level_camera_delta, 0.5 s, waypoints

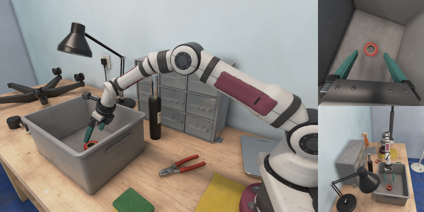R -271 405 589, -48 86 18, 35 0 94, 80. Camera 496, 0 43 90, 100 1 0

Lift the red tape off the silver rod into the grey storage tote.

R543396484501500503500
